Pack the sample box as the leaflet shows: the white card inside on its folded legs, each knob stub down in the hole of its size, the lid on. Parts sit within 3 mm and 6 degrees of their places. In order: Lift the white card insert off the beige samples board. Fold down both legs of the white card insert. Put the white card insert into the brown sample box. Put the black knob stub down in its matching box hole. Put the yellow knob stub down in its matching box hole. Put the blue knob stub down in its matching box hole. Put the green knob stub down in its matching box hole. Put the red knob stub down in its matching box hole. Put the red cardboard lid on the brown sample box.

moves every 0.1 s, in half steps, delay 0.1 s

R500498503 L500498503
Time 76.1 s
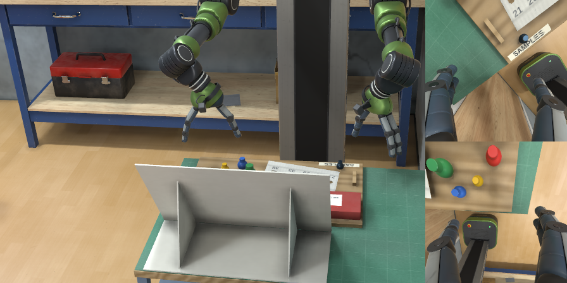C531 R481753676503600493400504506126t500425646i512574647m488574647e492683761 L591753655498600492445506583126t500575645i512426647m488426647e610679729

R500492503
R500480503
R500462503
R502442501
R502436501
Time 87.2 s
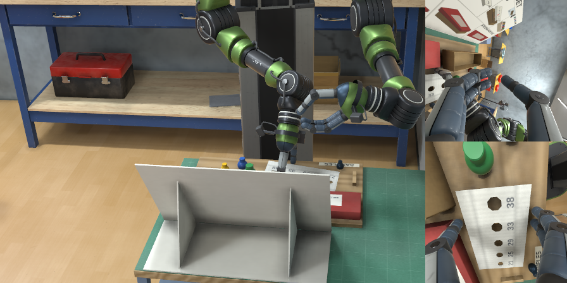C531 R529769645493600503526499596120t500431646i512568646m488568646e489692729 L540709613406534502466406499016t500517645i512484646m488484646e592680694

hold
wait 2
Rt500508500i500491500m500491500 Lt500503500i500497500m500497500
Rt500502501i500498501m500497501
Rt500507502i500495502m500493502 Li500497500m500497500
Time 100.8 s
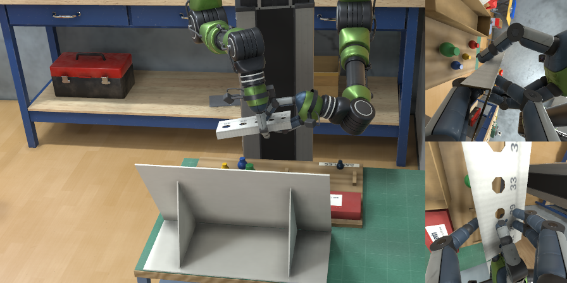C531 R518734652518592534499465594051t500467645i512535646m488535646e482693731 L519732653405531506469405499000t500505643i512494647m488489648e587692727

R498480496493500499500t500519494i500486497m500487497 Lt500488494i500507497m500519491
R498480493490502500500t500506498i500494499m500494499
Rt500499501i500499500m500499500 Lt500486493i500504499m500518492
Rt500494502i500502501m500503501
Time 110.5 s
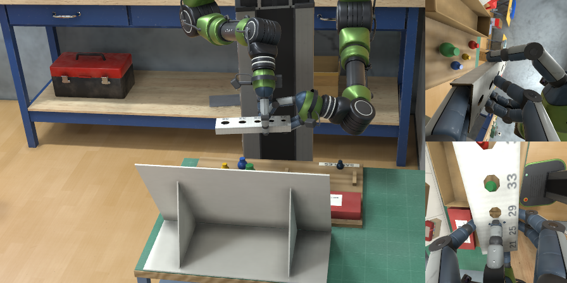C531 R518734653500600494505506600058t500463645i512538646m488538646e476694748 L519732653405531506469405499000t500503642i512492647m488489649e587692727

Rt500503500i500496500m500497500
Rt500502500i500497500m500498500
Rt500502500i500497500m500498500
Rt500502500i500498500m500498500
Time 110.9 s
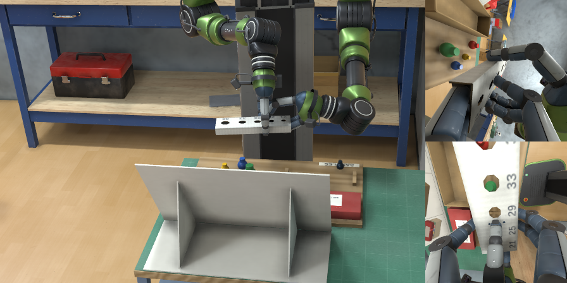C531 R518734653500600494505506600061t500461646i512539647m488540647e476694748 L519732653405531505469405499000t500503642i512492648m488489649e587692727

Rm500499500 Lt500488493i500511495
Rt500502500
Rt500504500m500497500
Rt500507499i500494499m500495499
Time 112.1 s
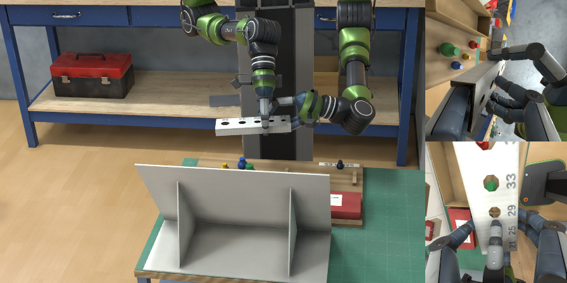C531 R518734653500600494505506600062t500461646i512540647m488540647e476694748 L519732653405531506469405499001t500506641i512490648m488487649e587692727

Lt500516503m500493498
Rt500505500i500496500m500497500 Lt500513503i500494499m500496498
Rt500507499i500494499m500495499 Lt500505502
hold
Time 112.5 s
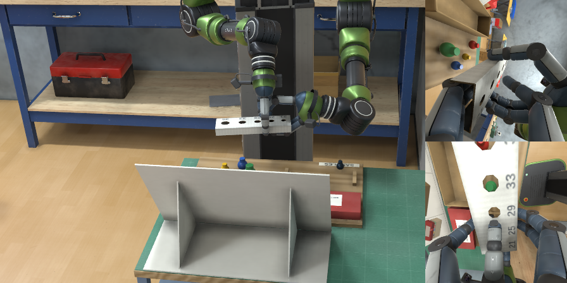C531 R518734653500600494505506600063t500460646i512540647m488541647e476694748 L519732653405531506469405499023t500521644i512481647m488480647e587692727

R498500503 L506498502m500501500
R493500502t500505500i500495500m500496500 L514498501
R486500502t500504500i500496500m500497500 L533500500
R479500504t500503500i500497500 L548500500
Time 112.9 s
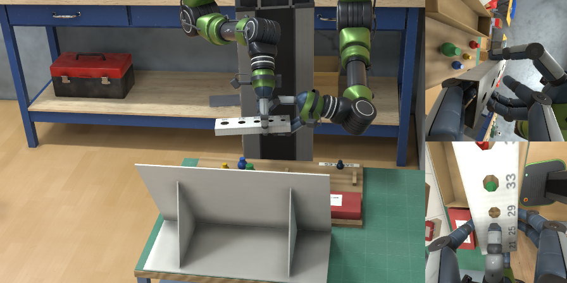C531 R517734653500600494505506600062t500461645i512540647m488540646e476694748 L520732653405531506469405499022t500520645i512481647m488481647e587692727

R475500503m500498500 L561498500
R472498503 L566498501
R475498503i500496499m500497500 L557498502
R482498504t500505499i500495499m500496500 L544500502498500499500
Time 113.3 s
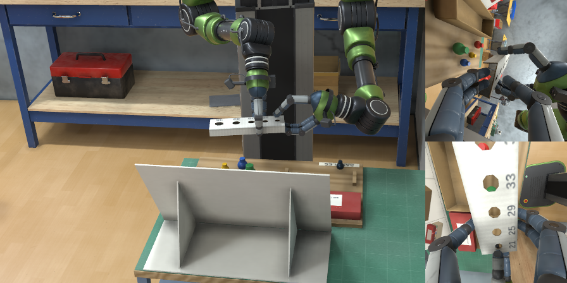C531 R513734653500600494505506600063t500460646i512540647m488541646e475694750 L530732653405531505469405499022t500520645i512481647m488481647e588692727

R487500500t500506499 L532500502493500492500
R491500498 L525502504487500484500
R493502492500502500500t500505500i500495500 L525504507477498477500
R493502487500502497500t500504500 L525508510472498471500
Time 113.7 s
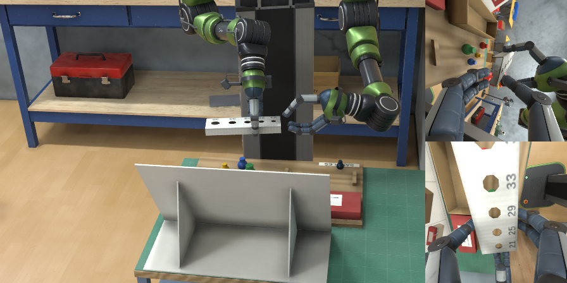C531 R511734653501600494505506600063t500461645i512540646m488541647e475693751 L536732653407536504465407503022t500520645i512481647m488481647e589692728

R490504480500504497500i500496500 L528508509468496467500
R487506474501504496500 L530510511467496464500
R485508468502504497500i500495500 L533508510467496464500
R481510462504504495500t500505500 L531510512467496464500
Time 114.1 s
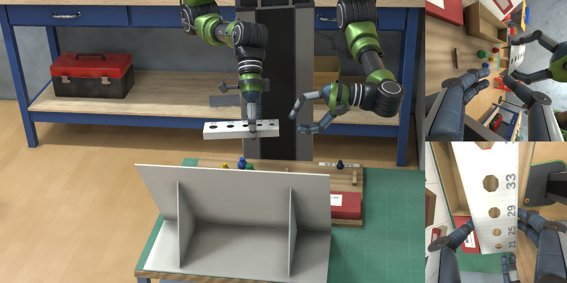C531 R510735649502600494507505600063t500460645i512540647m488540647e476694749 L540734654415552494448417518022t500520645i512481647m488481647e589693735

R479510458504506495500 L530512511466498466500
R478512457502506494500 L530514511466498466500
R478510457501506496500 L530516511467498464500
R478510457501506496500 L530516511467496464500
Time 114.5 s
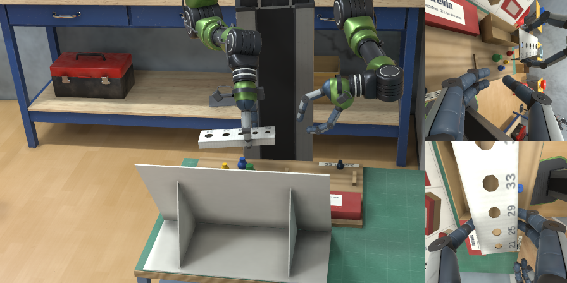C531 R507737642505600497510503599063t500460646i512540647m488540647e478694744 L546737655427565481432433531022t500520645i512481647m488481647e589694743

R479510455501506496500 L530518511466496463500
R479510455502506494500 L530520511464496464500
R477510454502506494500 L531524512466496463500
R478512457502506494500 L531526512467496464500
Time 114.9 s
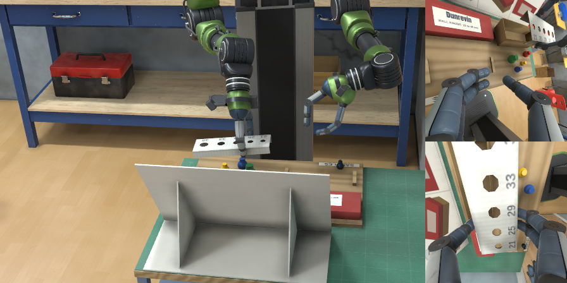C531 R503739635508600498514501599063t500460646i512540647m488540647e480694738 L551741656442574466420455540022t500520645i512481647m488481647e588693751

R478512457 L530528511467496464500
R480514461502504497500m500497500 L529530512467498464500
R485514468502504497500 L529532512466498463500
R487516477502504497500 L531532512466496463500
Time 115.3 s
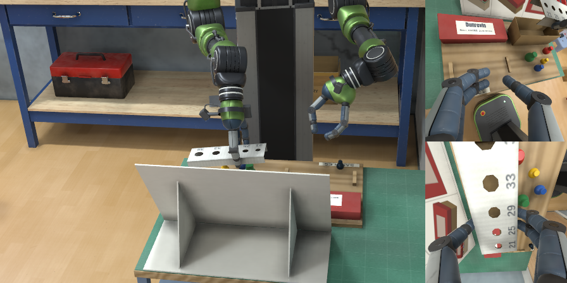C531 R500742628510599499516499599063t500460646i512540647m488540647e481693731 L557746657458576451413481545022t500520645i512481647m488481647e587692760

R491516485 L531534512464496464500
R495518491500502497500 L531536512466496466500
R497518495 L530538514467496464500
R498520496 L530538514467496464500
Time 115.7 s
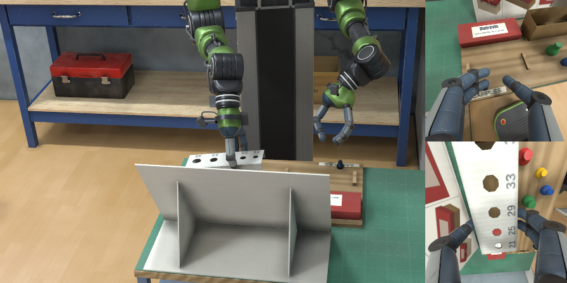C531 R498744625512599500518498598063t500460646i512540647m488541647e481692728 L562751658474572436411507544022t500520645i512481647m488481647e587690769

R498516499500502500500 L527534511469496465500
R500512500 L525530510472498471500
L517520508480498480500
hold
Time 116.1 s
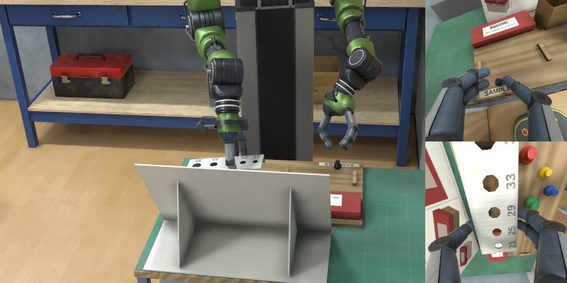C531 R498747624512599500519498598063t500460646i512540647m488541647e481692727 L567757659488564424413531540022t500520645i512481647m488481647e588688776

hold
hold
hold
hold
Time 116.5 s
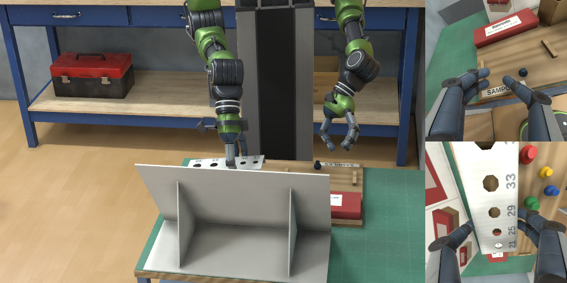C531 R498747624512599500519498598063t500460646i512540647m488541647e481692727 L568758659490562422414535538022t500520645i512481647m488481647e589687777

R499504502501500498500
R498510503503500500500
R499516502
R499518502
